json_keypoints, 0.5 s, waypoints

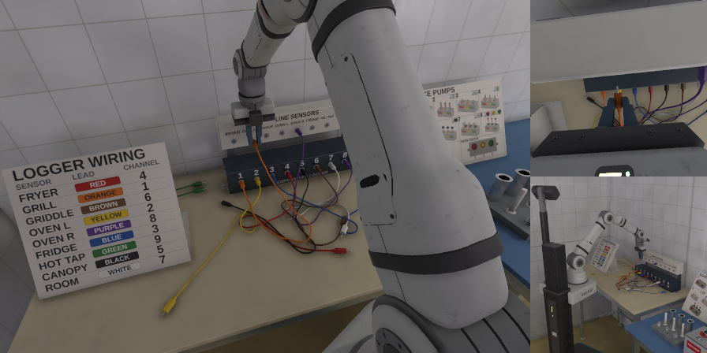R 658 -212 184, 11 -5 -99, -42 -91 0, 14. Base. Camera 70 199 568, 65 -49 -58, -63 -78 -5
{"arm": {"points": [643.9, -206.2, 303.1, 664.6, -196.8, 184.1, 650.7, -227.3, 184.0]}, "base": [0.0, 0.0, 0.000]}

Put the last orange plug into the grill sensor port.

{"arm": {"points": [651.4, -205.5, 293.6, 669.5, -202.2, 174.6, 661.3, -220.4, 174.5]}, "base": [-0.1, 0.0, 0.000]}
